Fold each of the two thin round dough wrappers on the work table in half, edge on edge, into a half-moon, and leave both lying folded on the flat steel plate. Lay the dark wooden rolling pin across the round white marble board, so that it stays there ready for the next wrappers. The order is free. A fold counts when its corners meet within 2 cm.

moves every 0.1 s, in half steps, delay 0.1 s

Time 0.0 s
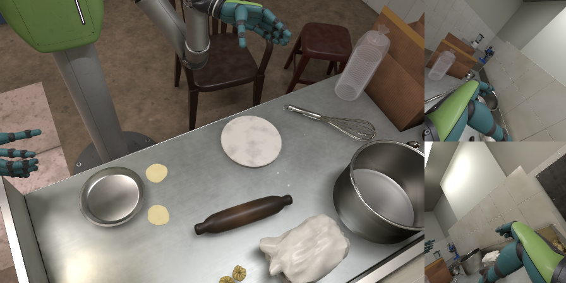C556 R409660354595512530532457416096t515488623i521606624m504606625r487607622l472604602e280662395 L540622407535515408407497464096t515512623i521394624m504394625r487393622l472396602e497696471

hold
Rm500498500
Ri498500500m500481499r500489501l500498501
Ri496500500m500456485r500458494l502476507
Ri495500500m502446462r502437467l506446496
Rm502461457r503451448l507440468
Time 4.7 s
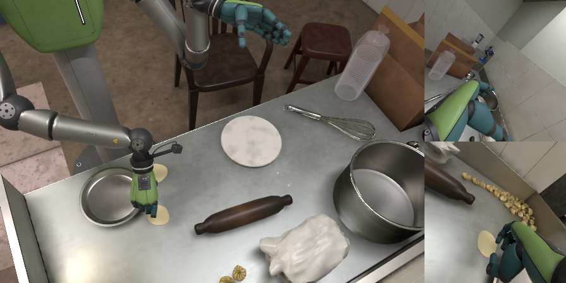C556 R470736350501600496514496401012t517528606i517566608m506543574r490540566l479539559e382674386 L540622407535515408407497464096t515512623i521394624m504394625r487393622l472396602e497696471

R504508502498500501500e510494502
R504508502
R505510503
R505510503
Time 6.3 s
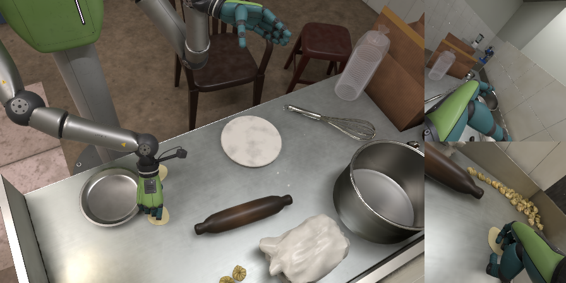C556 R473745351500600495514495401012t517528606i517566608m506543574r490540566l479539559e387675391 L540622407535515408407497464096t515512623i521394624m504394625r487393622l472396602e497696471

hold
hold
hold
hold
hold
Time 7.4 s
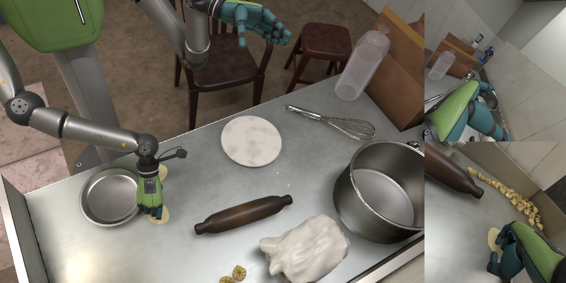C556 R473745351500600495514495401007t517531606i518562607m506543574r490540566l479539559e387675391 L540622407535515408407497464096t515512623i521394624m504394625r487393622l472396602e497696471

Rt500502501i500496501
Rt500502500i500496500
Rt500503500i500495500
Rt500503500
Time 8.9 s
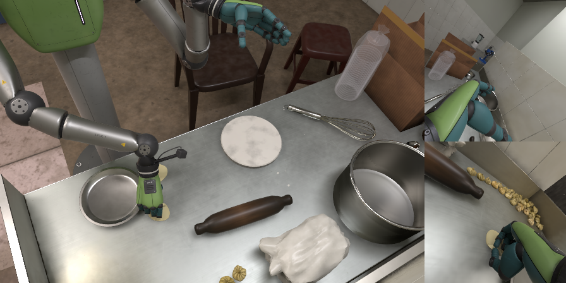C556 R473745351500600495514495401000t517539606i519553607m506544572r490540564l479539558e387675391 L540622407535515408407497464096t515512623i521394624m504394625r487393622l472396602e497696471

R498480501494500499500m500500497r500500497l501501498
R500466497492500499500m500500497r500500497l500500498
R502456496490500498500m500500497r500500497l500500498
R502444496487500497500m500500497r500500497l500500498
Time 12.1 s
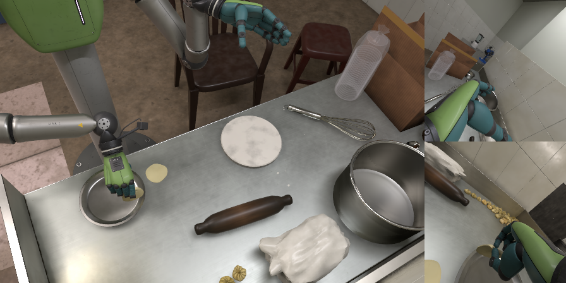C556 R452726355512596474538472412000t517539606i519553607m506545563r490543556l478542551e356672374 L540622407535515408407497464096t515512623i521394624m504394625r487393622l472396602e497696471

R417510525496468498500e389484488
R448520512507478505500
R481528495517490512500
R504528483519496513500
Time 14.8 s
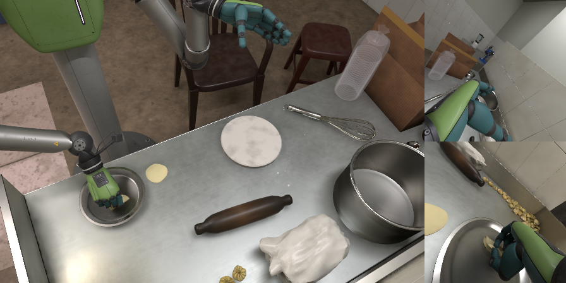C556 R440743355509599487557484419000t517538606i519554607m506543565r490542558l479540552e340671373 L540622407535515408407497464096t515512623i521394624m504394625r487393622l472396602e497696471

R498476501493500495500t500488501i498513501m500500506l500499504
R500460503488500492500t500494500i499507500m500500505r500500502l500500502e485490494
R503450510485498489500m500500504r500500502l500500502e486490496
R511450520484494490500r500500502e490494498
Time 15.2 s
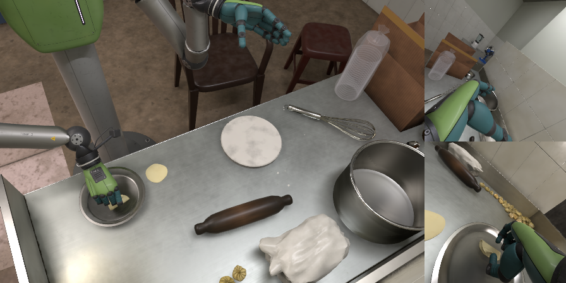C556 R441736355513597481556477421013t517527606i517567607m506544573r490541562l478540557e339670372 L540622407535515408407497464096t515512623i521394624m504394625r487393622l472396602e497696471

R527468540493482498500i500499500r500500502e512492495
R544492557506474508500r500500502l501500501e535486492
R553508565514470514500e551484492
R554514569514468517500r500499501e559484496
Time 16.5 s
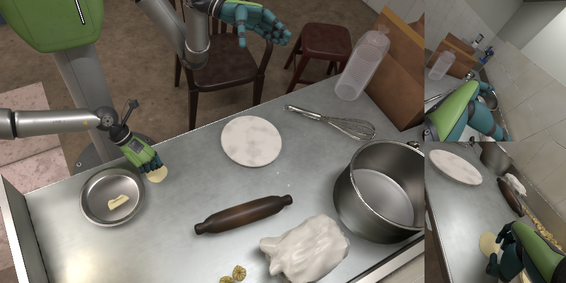C556 R462735385504600498588496452013t517527606i517566607m506544574r490540566l478539560e360663371 L540622407535515408407497464096t515512623i521394624m504394625r487393622l472396602e497696471

R500504500
R500510500
R500512500
R501512502
R501512502
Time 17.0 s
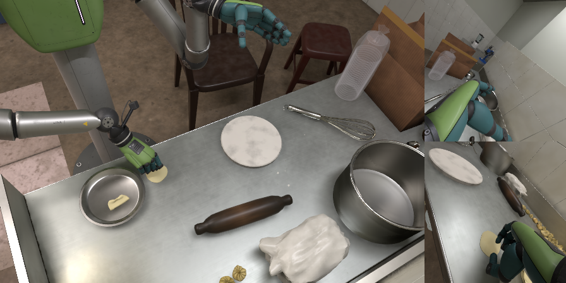C556 R462737385504600498588496452013t517527606i517566607m506544574r490540566l478539560e360664372 L540622407535515408407497464096t515512623i521394624m504394625r487393622l472396602e497696471

R500510500
R499510498
R500512500
R500512500
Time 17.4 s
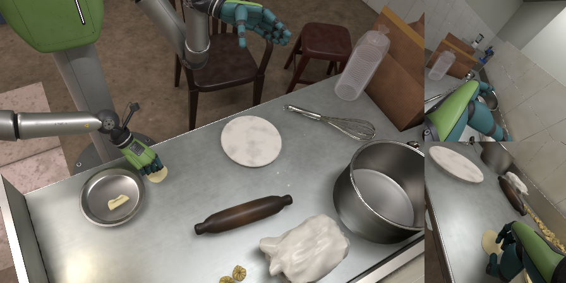C556 R462739385504600498588496452013t517527606i517566607m506544574r490540566l478539560e361666372 L540622407535515408407497464096t515512623i521394624m504394625r487393622l472396602e497696471

R500512500
R500512500
R501512502499500498500
R500510500
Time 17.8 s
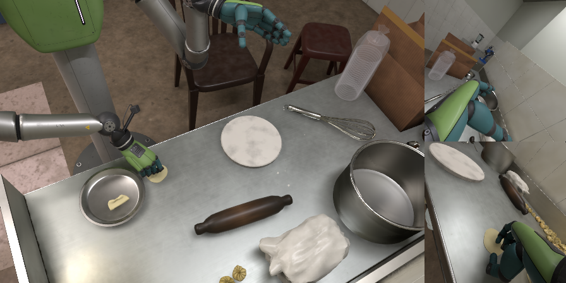C556 R462742385504600498588496452013t517527606i517566607m506544574r490540566l478539560e361667373 L540622407535515408407497464096t515512623i521394624m504394625r487393622l472396602e497696471

R500510500
R500512500
R500512500
R499512498
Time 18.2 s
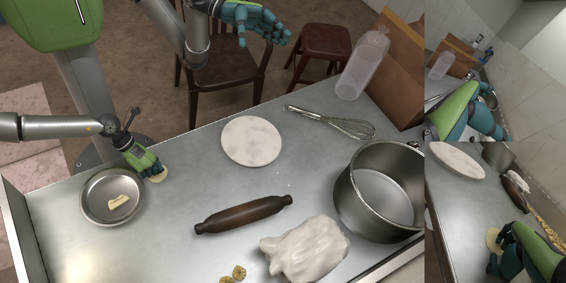C556 R462744385504600498588495452013t517527606i517566607m506544574r490540566l478539560e361669374 L540622407535515408407497464096t515512623i521394624m504394625r487393622l472396602e497696471

R500512500
R500500500t500500501
Ri500501501
hold
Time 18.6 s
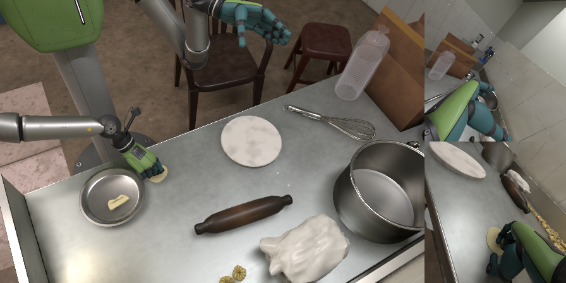C556 R462745385504600498588495452012t517528606i517566607m506544574r490540566l478539560e361670374 L540622407535515408407497464096t515512623i521394624m504394625r487393622l472396602e497696471

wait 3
R499502498
R499504498t500503500i500498500
Rt500505500i500495500
hold
R500504500i500496500
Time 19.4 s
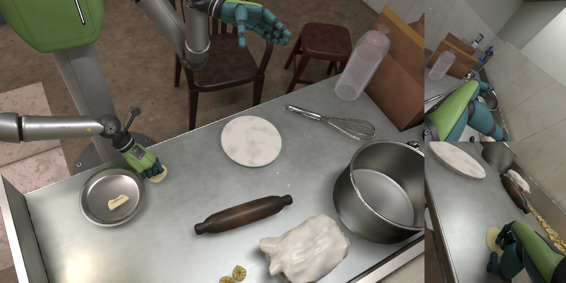C556 R462745385504600498588495452008t517531606i518563607m506544574r490540566l478539560e361670374 L540622407535515408407497464096t515512623i521394624m504394625r487393622l472396602e497696471

Ri500496500
Rt500501500i500496500
Rt500502501i500496501
Rt500503500i500496501
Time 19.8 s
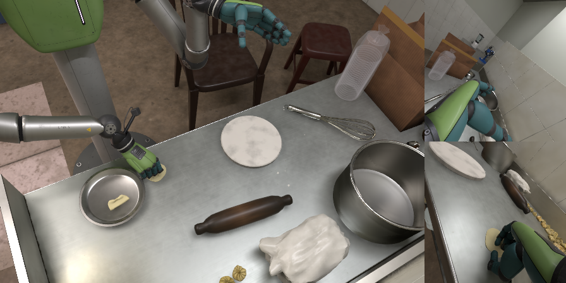C556 R463745385504600498588495452003t517533606i518559607m506544574r490540566l478539560e361670374 L540622407535515408407497464096t515512623i521394624m504394625r487393622l472396602e497696471

Rt500503500i500496501
Rt500503500i500496501
Rt500503500i500496500
Rt500503500i500496500
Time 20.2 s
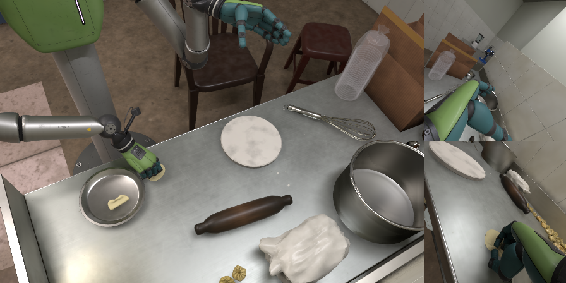C556 R463745385505600498588495452000t517537607i519554607m506544574r490540566l478539560e361670374 L540622407535515408407497464096t515512623i521394624m504394625r487393622l472396602e497696471

Rt500503500i500496500
Rt500504500i500500501
Rt500500499
Rt501503497i501496498r500500499l501501499
Rt501506496i501493497m500500497r500500497l501501497
Rt501509495i501492496
R498502501m500500497r500500497l500500497
R498494501499500498500m500500497r500500497
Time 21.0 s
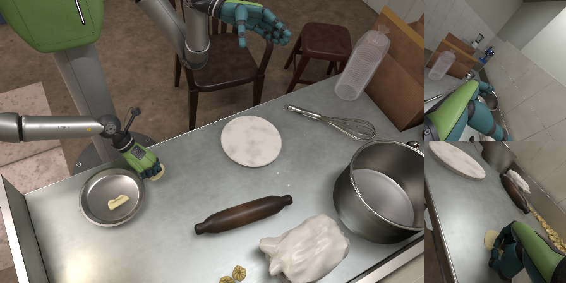C556 R463745385505600498588495452000t518538606i519552607m507544572r490540564l479540557e361670374 L540622407535515408407497464096t515512623i521394624m504394625r487393622l472396602e497696471

R497480500499500496500m500500497r500500497l500500498
R502466499496500493500m500500497r500500497l501501498
R504456499495500491500m500500497r500500497l501501498
R506446498494500489500m500500497l500501498e487482487
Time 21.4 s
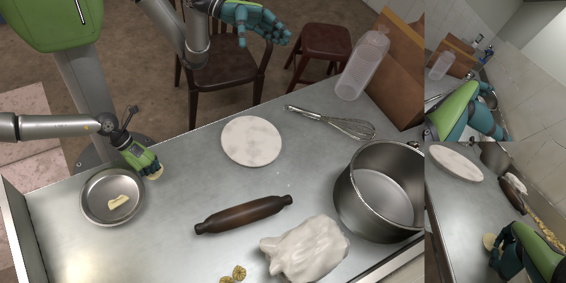C556 R462741384508600496587492452000t518538606i519552607m507544568r490540560l479540555e359669374 L540622407535515408407497464096t515512623i521394624m504394625r487393622l472396602e497696471

R506436495491500486500m500500497r500501498l500500498e486480486
R507440496493500488500m500500497l500501498e487484490
R504456499495500491500m500501498r500501499e491490492
R502478499r499501499l500501499
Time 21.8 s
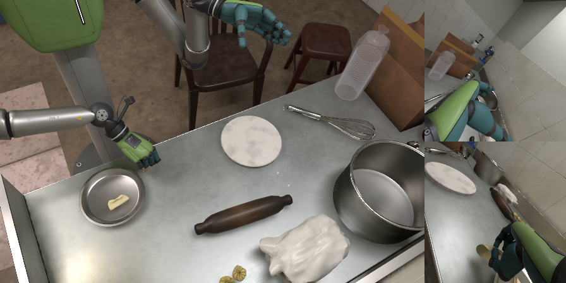C556 R464728384516598491586481453000t518538606i519552607m507544564r490541558l479541552e356666371 L540622407535515408407497464096t515512623i521394624m504394625r487393622l472396602e497696471

Rm500501499
Rr500501499
Rr500502499
hold
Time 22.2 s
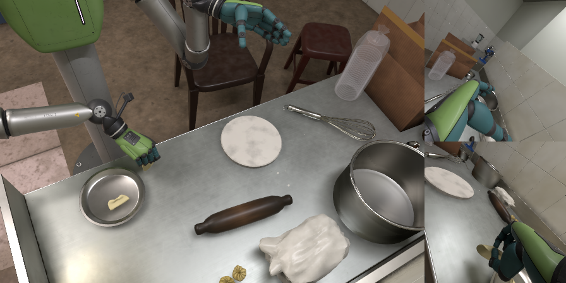C556 R464726384518598490586479453000t518538606i519552607m507545563r490542556l478542551e355665371 L540622407535515408407497464096t515512623i521394624m504394625r487393622l472396602e497696471

hold
hold
hold
hold
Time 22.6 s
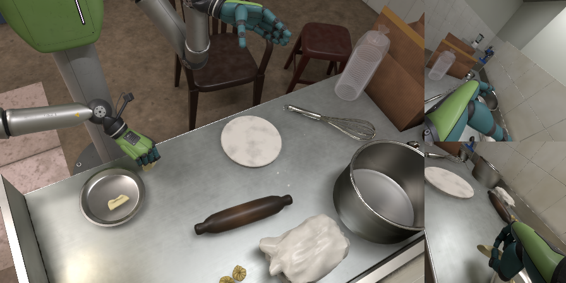C556 R464726384518598490586479453000t518538606i519552607m507545562r490543556l478542551e355665371 L540622407535515408407497464096t515512623i521394624m504394625r487393622l472396602e497696471

hold
hold
hold
hold
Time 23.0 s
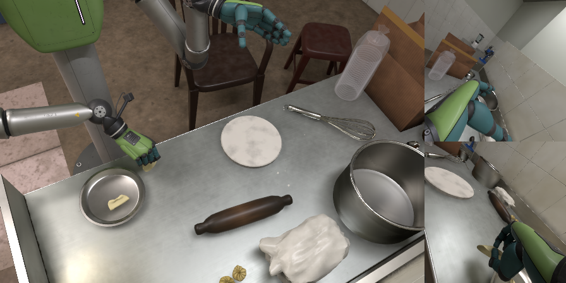C556 R464726384518598490586479453000t518538606i519552607m507545562r490543556l478542551e355665371 L540622407535515408407497464096t515512623i521394624m504394625r487393622l472396602e497696471

hold
hold
hold
hold
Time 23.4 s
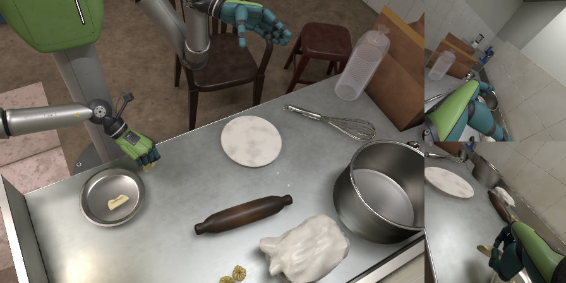C556 R464726384518598490586479453000t518538606i519552607m507545562r490543556l478542551e355665371 L540622407535515408407497464096t515512623i521394624m504394625r487393622l472396602e497696471

hold
R481500492499500498500
R458500483499500496500
R437500474498500494500
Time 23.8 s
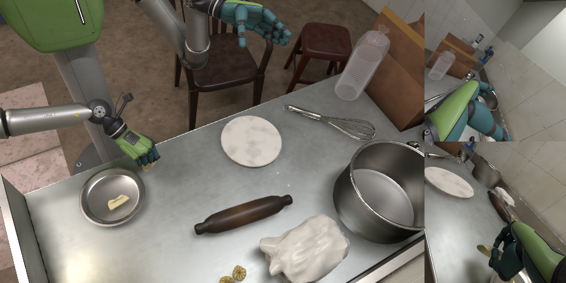C556 R463726383519598490586479453000t518538606i519552607m507545562r490543556l478542551e354665370 L540622407535515408407497464096t515512623i521394624m504394625r487393622l472396602e497696471

R425500468498500494500e414494493
R415502466498500494500e405490495
R411502464496500493500e400490502
R412502466495500494500e401490509
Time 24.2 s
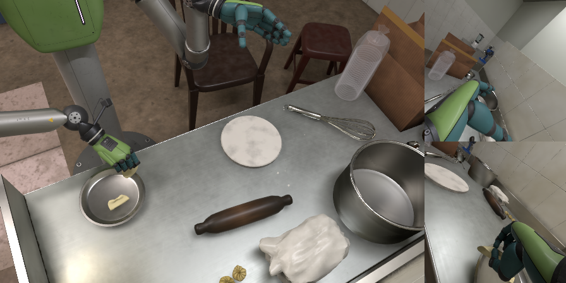C556 R448725377523597488584474453000t518538606i519552607m507545562r490543556l478542551e336664369 L540622407535515408407497464096t515512623i521394624m504394625r487393622l472396602e497696471

R417502465496500495500e406488512
R426506467e421486514
R442512470501500502500e444484510
R473522476507500512500e494476492
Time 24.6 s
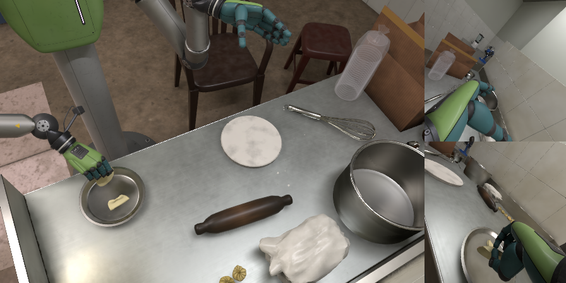C556 R430726369527595485583470454000t518538606i519552607m507545562r490543556l478542551e316662372 L540622407535515408407497464096t515512623i521394624m504394625r487393622l472396602e497696471

R502528483511500520500e538468477
R517524486508500516500e546478478
R520516486505500509500
R521512485
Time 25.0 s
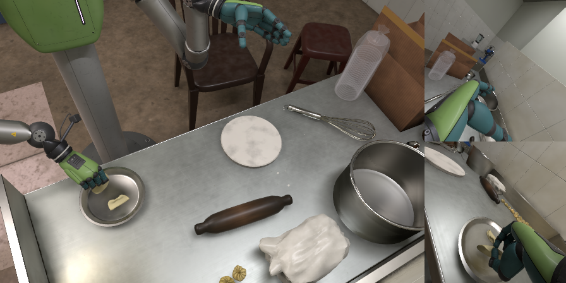C556 R428731365517598491586481453000t518538606i519552607m507545562r490543556l478542551e319657369 L540622407535515408407497464096t515512623i521394624m504394625r487393622l472396602e497696471

R524510485
R523510487
R520510489
R512508493
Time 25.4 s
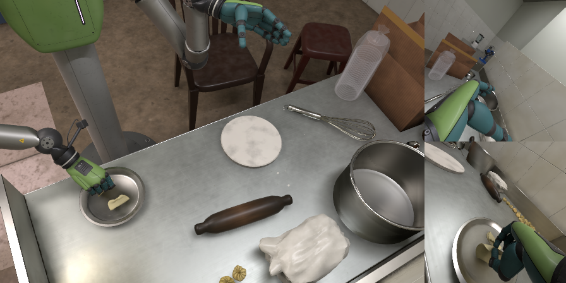C556 R432734362516598492586482453000t518538606i519552607m507545562r490543556l478542551e325658368 L540622407535515408407497464096t515512623i521394624m504394625r487393622l472396602e497696471

hold
hold
hold
R500508497
R500518497
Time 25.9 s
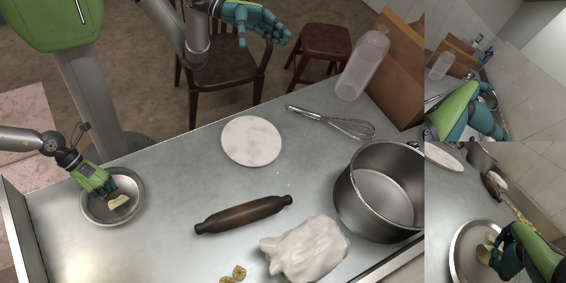C556 R434735361516598492586482452000t518538606i519552607m507545562r490543556l478542551e327658368 L540622407535515408407497464096t515512623i521394624m504394625r487393622l472396602e497696471

R497522500
R494520502
R491520505
R489518506498500501500
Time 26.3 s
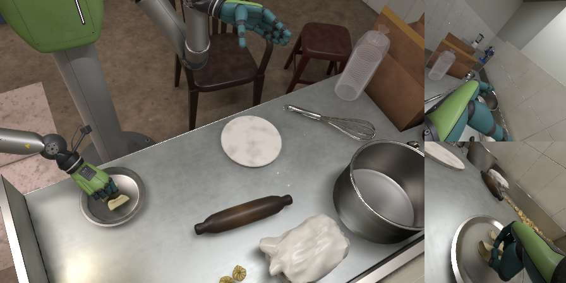C556 R433739361516598492586482452000t518538606i519552607m507545562r490543556l478542551e327661369 L540622407535515408407497464096t515512623i521394624m504394625r487393622l472396602e497696471

R489518506500500503500
R494516505503500503500
R497510503
hold
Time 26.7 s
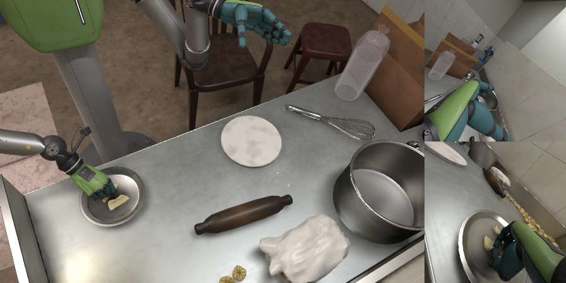C556 R431743362514599492586484452000t518538606i519552607m507545562r490543556l478542551e326663370 L540622407535515408407497464096t515512623i521394624m504394625r487393622l472396602e497696471

hold
hold
R500498500t501507496i501494497m500500501r500500501l500500501 L501516486510506500500t500496501i500505501m500505500r500505500l500503502
R500496500t500504498i500498499m500498503r500499502l501498502 L501534470522512498500
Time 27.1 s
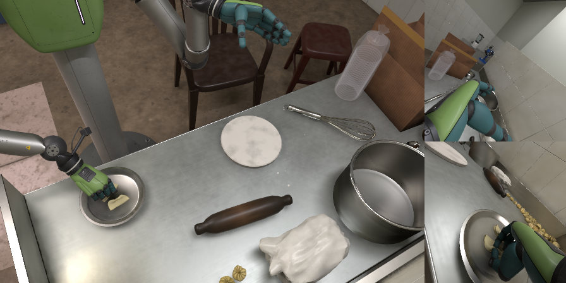C556 R431743363514599493586484452000t518538606i519552607m507545563r490543556l478542551e326663370 L540622407535516408407497464096t515512623i521395624m504394625r487393622l472396602e497696471

R500496500t500496500i499508500m499499506r500499505l500499504 L501546460529516497500t500496501i500506501m500505500r500505500l500503502
R500492500499500498500t499490500i498514500m499499506r500498505l500498505 L500548456530518496500t500495500i500504500m500505500r500505500l500504502
R498476501495500494500t500489500i498514500m500500505e486496501 L502550455530520496500t500488502i500505501m500503500e516492523
R497458503491500486500t500493500i499507500m500500502r500500502l500500502e470498504 L502552455529522497500t500498500i500501500r500502500l500501500e518490522
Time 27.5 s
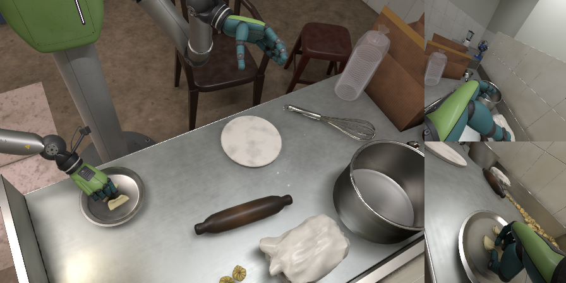C556 R431741363515599492586483452007t517531606i518563607m506544569r490541561l478540556e325663370 L539633398524534409403506476088t515505624i521403626m504401625r488401622l472401605e499695475

R494440502489500480500t500498500m500500505r500500502l501500502 L500552453527522496500m500501500l500501500
R488432505489502480500r500500502 L500552453526522494500
R475420510493508485500r500500502l500500502 L500554453528524493500
R464412516496512493500r500500502l500500502e450472505 L500554453525526492500
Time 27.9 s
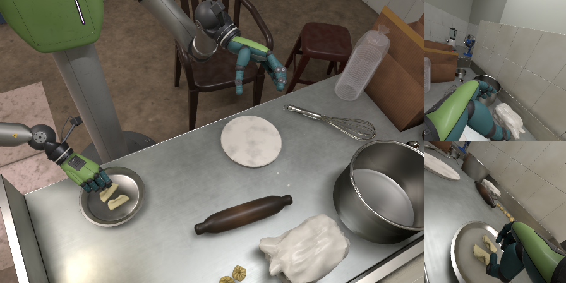C556 R430728363527595484582469453013t517527606i517567607m506543574r490541564l479539558e317663372 L539645388512552416401513494086t515504625i521403626m504402625r488402622l472402605e502693478

R458408519497516497500e454462501 L501554450523526494500
R458412519497516497500r500499501e458462503 L501556450522526492500
R464426516499512498500 L501556450522526489500
R473448512500508500500 L502556452522526489500
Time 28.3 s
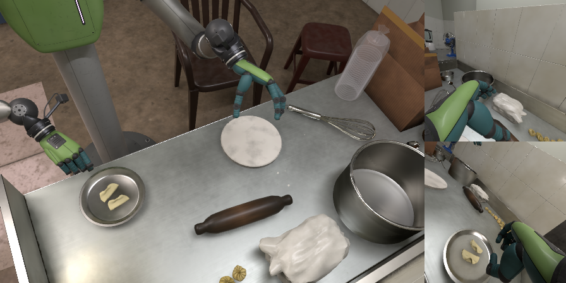C556 R421708367529593479575464445013t517527606i517567607m506543574r490541566l478539560e306656373 L539658377499566425403518517086t515504624i521403626m504403625r488402622l472402605e505691480

R487472506500504500500 L502558452520528489500
L500558453518528488500
L498560457517526486500
L500562459517528486500
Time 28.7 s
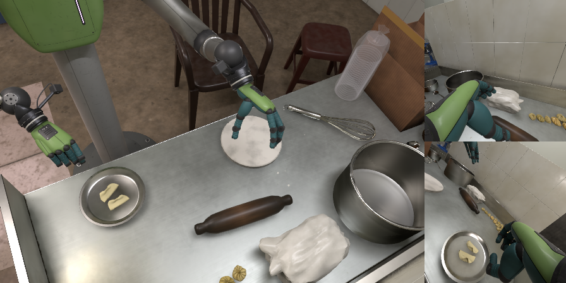C556 R418703368528593478574464443013t517527606i517567607m506543574r490540566l478539560e303653374 L539671367492578437411522539086t515504624i521403626m504403625r488402622l472402605e507688479

L499564462516528484500
L499564464514528483500
L499566467514528483500
L499568470513526481500
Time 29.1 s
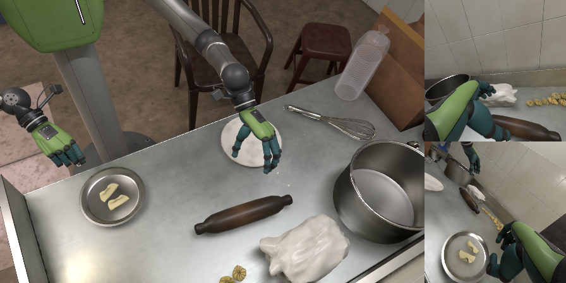C556 R418703368528593478574464443013t517527606i517567607m506543574r490540566l478539560e303653374 L538686360490586449424526560086t515504624i521403626m504403625r488402622l472402605e509686477

L498568473512526480500
L497568474513526479500
L498568476512524477500
L497568474509524477500
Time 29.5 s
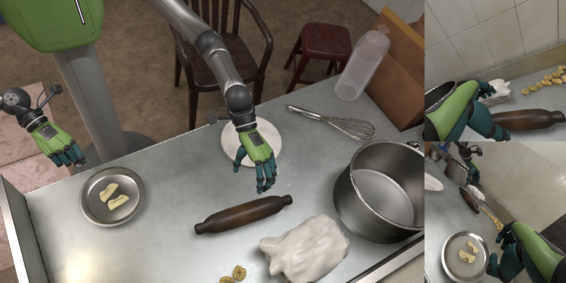C556 R418703368528593478574464443013t517527606i517567607m506543574r490540566l478539560e303653374 L538701354495592460442529576086t515504624i521403626m504403625r488402622l472402605e509684474

L495566475509524477500
L495564478511524475500
L496558480509520477500
L499548483506516479500
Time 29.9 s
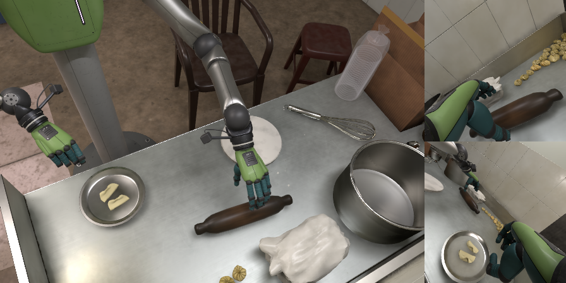C556 R418703368528593478574464443013t517527606i517567607m506543574r490540566l478539560e303653374 L538715349505594468462532587086t515504624i521403626m504403625r488402622l472402605e508684470

L498530491503510487500
hold
L500500500
hold
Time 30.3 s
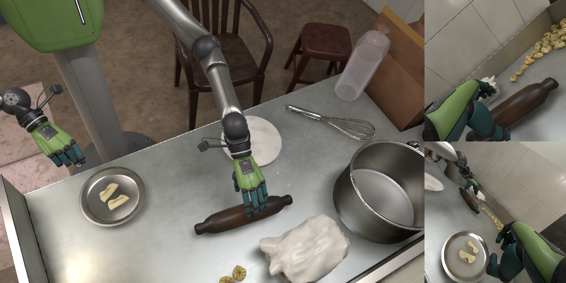C556 R418703368528593478574464443013t517527606i517567607m506543574r490540566l478539560e303653374 L538720348510595469470533590086t515504624i521403626m504403625r488402622l472402605e507684468

L502502499
L502514493500498500500
L503528487
L503538482500496500500
L504544483
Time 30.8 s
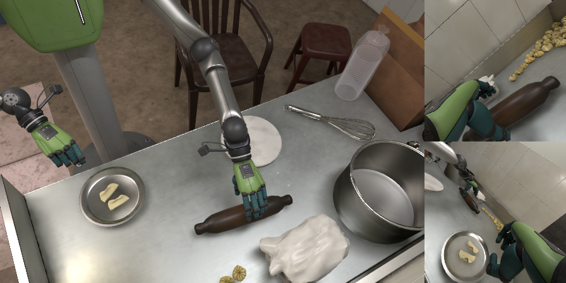C556 R418703368528593478574464443013t517527606i517567607m506543574r490540566l478539560e303653374 L538724346511595469469533589086t515504624i521403626m504403625r488402622l472402605e506685466

L503542485
L504538486
L504534486
L505530491
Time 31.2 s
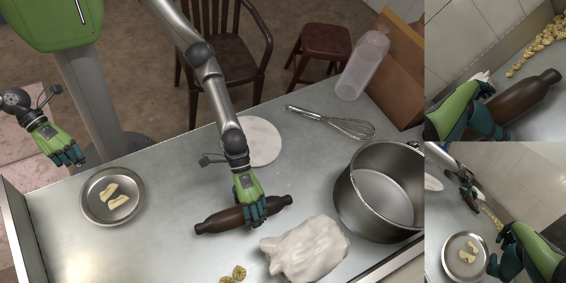C556 R418703368528593478574464443013t517527606i517567607m506543574r490540566l478539560e303653374 L539733342511595469468533589086t515504624i521403626m504403625r488402622l472402605e503686460

L502518496
hold
Lt500499500
Lt500497500i500502500m500503500r500503500l501513504
Lt500491500i500507500m500508500r500508500l501519504
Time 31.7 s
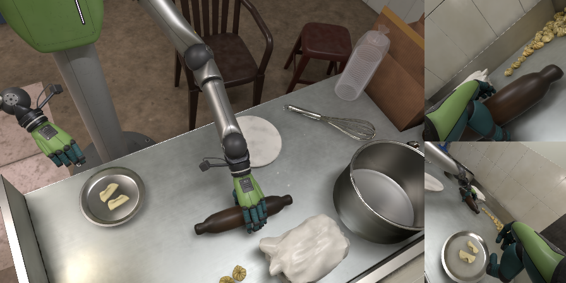C556 R418703368528593478574464443013t517527606i517567607m506543574r490540566l478539560e303653374 L540736341511595469468532589087t515505624i521403626m504403625r488402622l472402605e501685458

Lt500487500i500511500m500512500r500512500l500518502
Lt500487500i500511500m500512500r500512500l500506500
Lt500488500i500511500m500512500r500512500l500499500
Lt500501500i500511500m500512500r500512500
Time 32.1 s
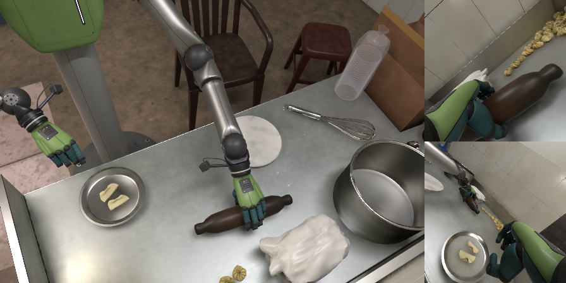C556 R418703368528593478574464443013t517527606i517567607m506543574r490540566l478539560e303653374 L540736341511595470468532589065t515494624i521414626m504415625r488414622l472421609e501685458

Lt500493500i500501500m500501500r500503500
Lt501474497i500507499m500502499r500503500l500501500
Lt503457491i500514497m500505498r500503499l500502500
Lt503455488i499519496m500510497r500506499
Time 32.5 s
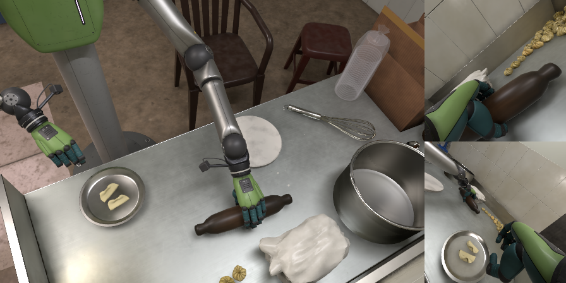C556 R418703368528593478574464443013t517527606i517567607m506543574r490540566l478539560e303653374 L539736342511595470468532589056t515491624i521420626m504420625r487420622l473419609e501685458

Lt502455486i499525494m500515496l500504500
Lr501507499
Ll501505500
Lm501515497r501507499
